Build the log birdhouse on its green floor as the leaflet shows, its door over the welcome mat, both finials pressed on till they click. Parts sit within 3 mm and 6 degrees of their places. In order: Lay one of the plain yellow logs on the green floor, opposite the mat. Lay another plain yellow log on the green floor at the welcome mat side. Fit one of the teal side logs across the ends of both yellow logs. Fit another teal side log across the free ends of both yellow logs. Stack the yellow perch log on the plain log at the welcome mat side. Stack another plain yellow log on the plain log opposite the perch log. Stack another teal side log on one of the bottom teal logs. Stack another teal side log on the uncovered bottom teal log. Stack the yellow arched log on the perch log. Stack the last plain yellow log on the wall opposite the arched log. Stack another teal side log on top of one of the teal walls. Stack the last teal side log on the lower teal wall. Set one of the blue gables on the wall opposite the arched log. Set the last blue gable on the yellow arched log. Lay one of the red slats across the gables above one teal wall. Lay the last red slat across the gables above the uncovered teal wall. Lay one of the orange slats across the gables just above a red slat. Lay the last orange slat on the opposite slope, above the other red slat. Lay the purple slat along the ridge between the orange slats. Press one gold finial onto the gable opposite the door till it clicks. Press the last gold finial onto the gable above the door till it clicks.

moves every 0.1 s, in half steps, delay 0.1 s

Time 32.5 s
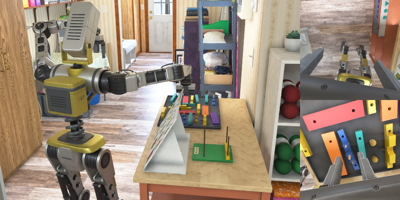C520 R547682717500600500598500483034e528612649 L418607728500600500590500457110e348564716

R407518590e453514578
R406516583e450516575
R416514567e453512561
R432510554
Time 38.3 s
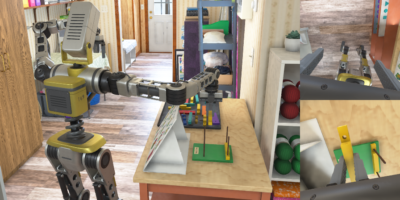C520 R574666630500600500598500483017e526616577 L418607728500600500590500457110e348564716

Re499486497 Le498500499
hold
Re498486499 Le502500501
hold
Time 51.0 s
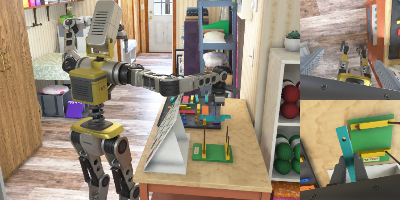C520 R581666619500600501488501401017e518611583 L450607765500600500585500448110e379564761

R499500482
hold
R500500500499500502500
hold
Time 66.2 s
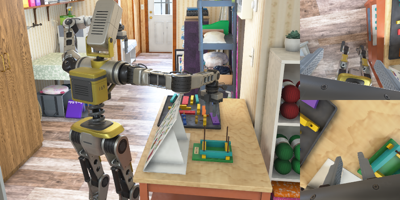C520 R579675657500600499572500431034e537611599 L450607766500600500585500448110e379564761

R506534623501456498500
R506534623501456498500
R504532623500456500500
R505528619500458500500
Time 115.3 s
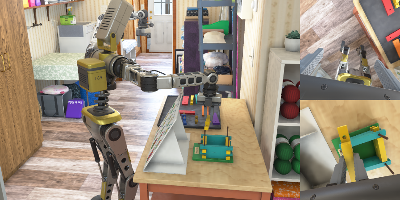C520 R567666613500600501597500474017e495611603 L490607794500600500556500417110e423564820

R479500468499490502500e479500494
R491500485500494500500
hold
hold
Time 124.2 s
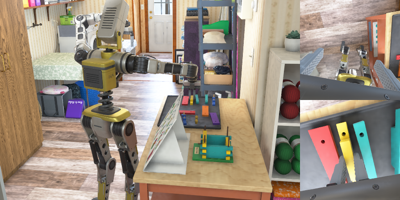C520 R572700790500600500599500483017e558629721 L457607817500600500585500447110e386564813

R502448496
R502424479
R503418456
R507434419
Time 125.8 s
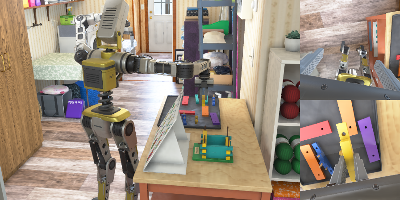C520 R580672705500600501598500482017e538609644 L457607817500600500585500447110e386564813

R511480366e427486446
R511482366e433488458
R511484366e442494468
R514488365e447500472
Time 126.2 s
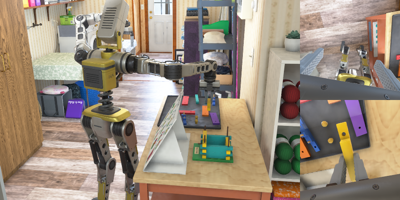C520 R583668677500600501598500482017e523607634 L457607817500600500585500447110e386564813

R514490365e456496480
R511494366e465494486
R511496366e478502491
R514496365e489502495
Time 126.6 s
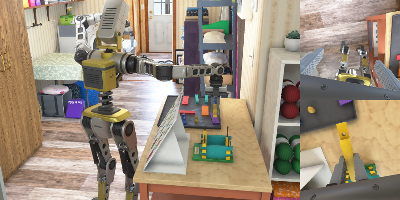C520 R585666648500600501598500482017e515607630 L457607817500600500585500447110e386564813

R512500365e500504500
R514500365e515506506
R514500370e531508513
R511500388e545510516
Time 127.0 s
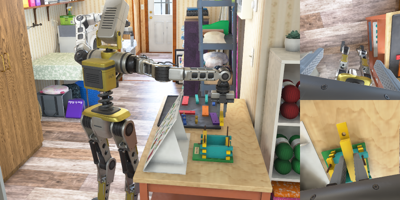C520 R588666619500600501598500482017e518608631 L457607817500600500585500447110e386564813

R510500411e543510522
R508500438
R507500462
R505500483
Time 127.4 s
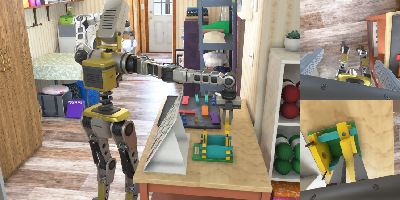C520 R589666602500600501598500482017e526610636 L457607817500600500585500447110e386564813

R502500494
hold
hold
R506506502
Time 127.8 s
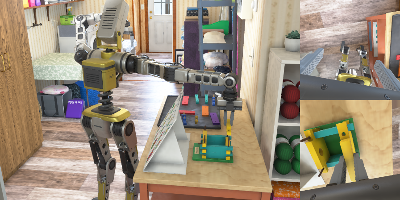C520 R590666600500600500598500482017e527610636 L457607817500600500585500447110e386564813

R507510503
R506514502
R500514500
R500516500
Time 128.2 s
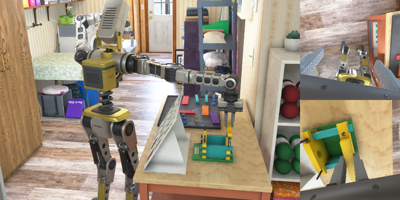C520 R591668600500600500598500482017e528612637 L457607817500600500585500447110e386564813

R500522500
R502536501
R502548501
R502550501
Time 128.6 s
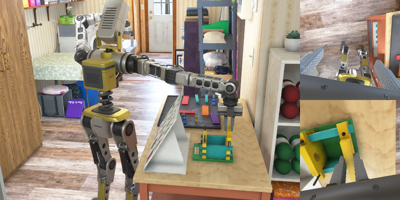C520 R591676600500600500598500482017e529615637 L457607817500600500585500447110e386564813

R502544501
R502530501
R501516498
R501506498
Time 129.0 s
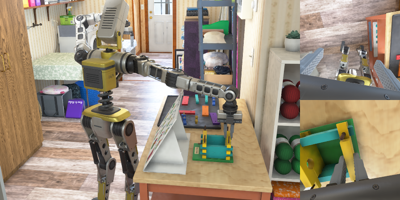C520 R591682601500600500598500482017e530618638 L457607817500600500585500447110e386564813

hold
hold
R502500501500500500510
R502500501500500500509
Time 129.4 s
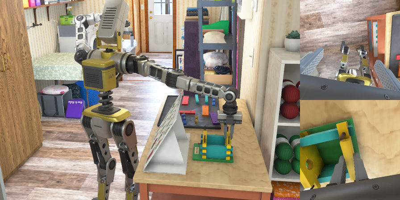C520 R591683601500600500598500482027e530619638 L457607817500600500585500447110e386564813

hold
hold
R498488499
R498464499
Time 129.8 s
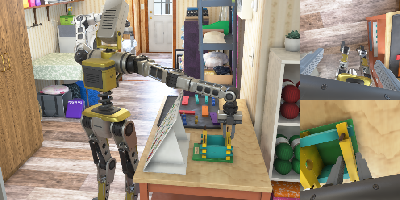C520 R591682601500600500598500482026e530618638 L457607817500600500585500447110e386564813

R498446516
R498438547
R495450580500498500500e447468472
R495472608e452482476
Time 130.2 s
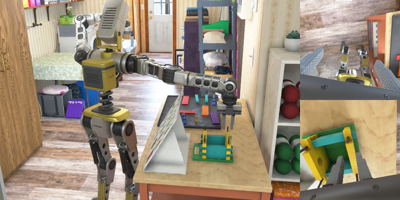C520 R590670610500600500598500483026e522611633 L457607817500600500585500447110e386564813

R495490623500498500508e466490484
R494500631e478494491
R492502635502498501500e494496498
R492504635502498501500e509498504
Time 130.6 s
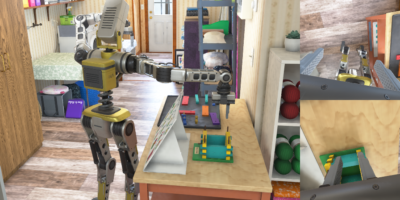C520 R589669637500600499599500484034e517609631 L457607817500600500585500447110e386564813

R494506636e522502509
R496508637502498501500
R494510636
R493512633
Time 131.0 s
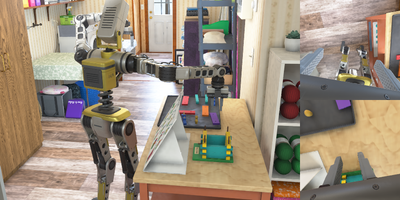C520 R588670666500600500599500485034e523608634 L457607817500600500585500447110e386564814

R493514633500498500500e557510534
R494518631e561514540
R494518631502498501500e565512548
R494518631502498501500e569512558
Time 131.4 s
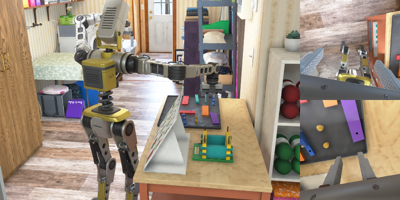C520 R586674694500600499599500486034e536610643 L457607817500600500585500447110e386564813

R493520633
R493520633501498498500
R494520631
R494518631500498500500
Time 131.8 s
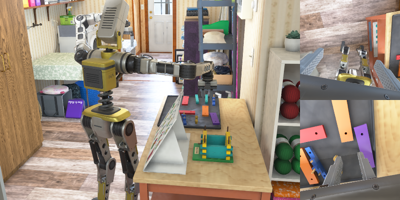C520 R584678722500600500599500488034e551613659 L457607817500600500585500447110e386564813

R494518631
R494518631502498501500
R494518631
R494514631501498498500e525516618
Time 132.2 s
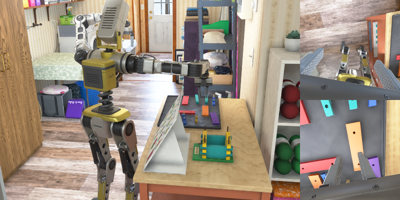C520 R583682750499600500599501489034e561618683 L457607817500600500585500447110e386564813

R493512633501496498500e515510623
R493512633e503510624
R495512623
R497510602
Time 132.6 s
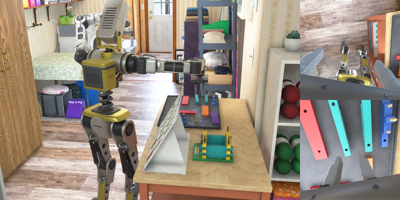C520 R581685778499600499600501490034e562621710 L457607817500600500585500447110e386564813

R498506579501498498500
R499504551
R501502530
hold
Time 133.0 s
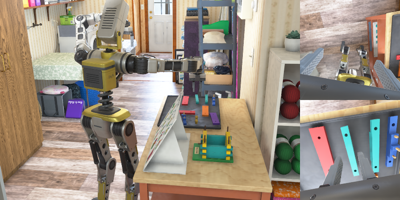C520 R581686791500600499600500491034e559622723 L457607817500600500585500447110e386564813

hold
hold
hold
R499532491
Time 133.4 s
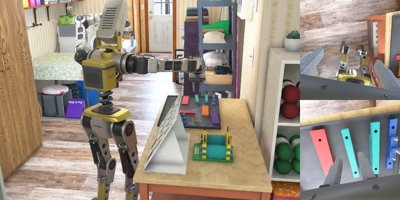C520 R581686791500600500600500491034e559622723 L457607817500600500585500447110e386564813

R499562482
R499564482
R500544494
R500526500
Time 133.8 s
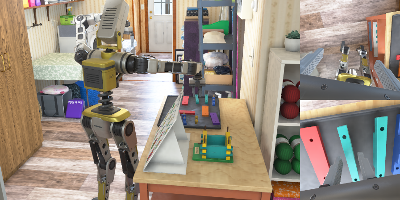C520 R581697788500600500600500491034e558627722 L457607817500600500585500447110e386564813

R500516500
R500508500
hold
hold
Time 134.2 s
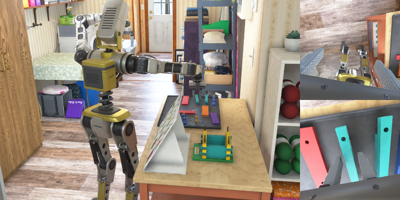C520 R581700788500600500600500491034e558628722 L457607817500600500585500447110e386564813

R500500500500500500466
hold
hold
hold
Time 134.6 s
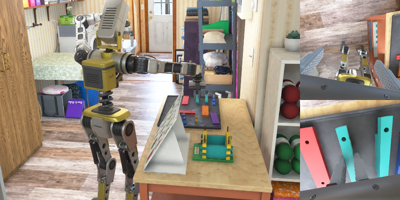C520 R581700788500600500600500491017e558628722 L457607817500600500585500447110e386564813

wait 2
R500474500
R499448497
R500424485502506501500
R499418461500514500500
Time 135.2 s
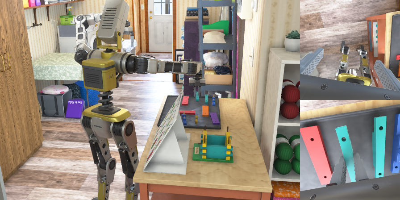C520 R581690787500600500599500490017e560624719 L457607817500600500585500447110e386564813

R499434422499524502500
R499462387499528502500
R497482369499530502500
R496488367499532502500
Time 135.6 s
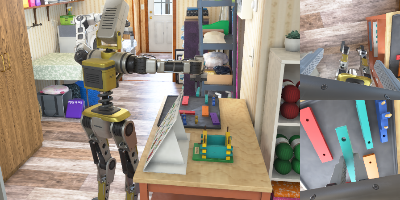C520 R581680766501600500596500471017e563619696 L457607817500600500585500447110e386564813

R496490367499532502500
R496490367499532502500
R497488365499532502500
R497484365499532502500
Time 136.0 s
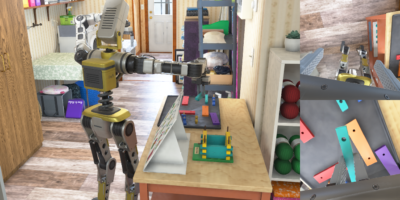C520 R580678738500600501586500449017e557616670 L457607817500600500585500447110e386564813

R496482367497532501500
R496482367497530501500e433484399
R498480367500530500500
R495482368500532500500
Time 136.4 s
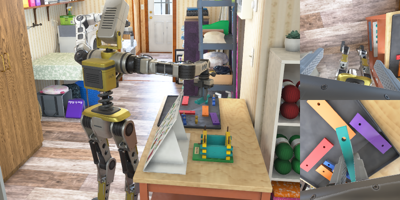C520 R579673710500600501572500431017e542612648 L457607817500600500585500447110e386564813

R496482367499532502500
R497480369499530502500e418492441
R497482369498530499500e419498450
R498484367498532499500
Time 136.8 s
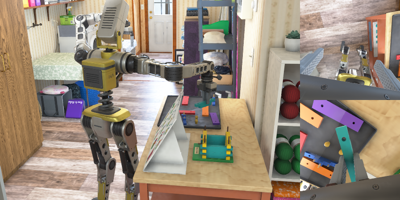C520 R579669681500600500555500416017e524610634 L457607817500600500585500447110e386564813

R498486367499532502500
R498486367499530502500e440492478
R497488369498530499500e443496481
R496490367498530499500e454500486
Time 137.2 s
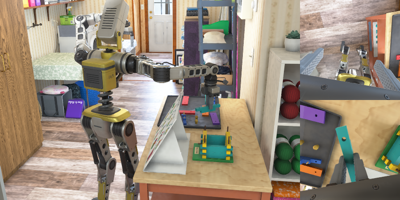C520 R578667653500600500534500406017e510608629 L457607817500600500585500447110e386565813

R496494367500532500500e465498490
R498500367500532500500e483500495
R498500367498530499500e494504498
R498500367498530499500e502506501
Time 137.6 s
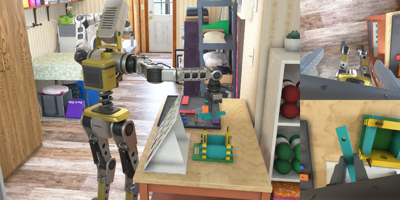C520 R577666624500600501512501401017e505609627 L457607817500600500585500447110e386564813

R497500369498530499500e516504504
R498500372498530499500e536502508
R500500388497526501500e546508514
R501500412497522501500e553506517
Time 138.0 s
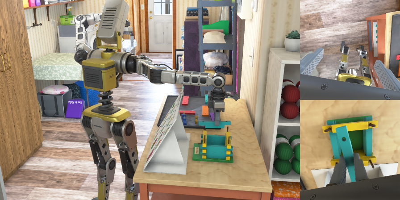C520 R576666598500600501490501401017e512610629 L457607817500600500585500447110e386564813

R501500440498514499500
R501498461498508499500
R501500481498504499500
R502500494
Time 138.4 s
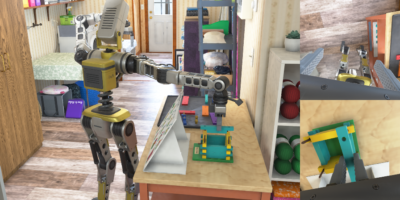C520 R576666588500600500482500402017e519611632 L457607817500600500585500447110e386564813

hold
hold
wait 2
R502526501
R504548502
